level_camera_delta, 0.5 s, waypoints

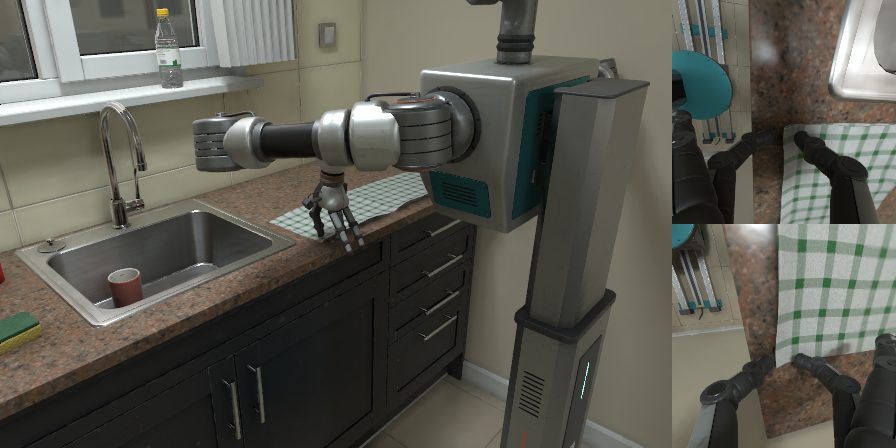R 401 553 1681, -15 98 15, -70 -21 68, 22, tips 0 -21 145, 23 99 133, 0 19 146, -23 99 132. L -32 553 1235, -10 99 10, -71 -14 69, 22, tips 0 21 145, 23 -99 132, 0 -19 146, -23 -100 132. Base. Camera 750, -1 39 92, 100 2 0

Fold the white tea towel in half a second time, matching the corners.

R488441490500495499531t500482500i500503497m500517500r500503497 L495449504499505500531t500517500i500497497m500482500r500497497 B500500500
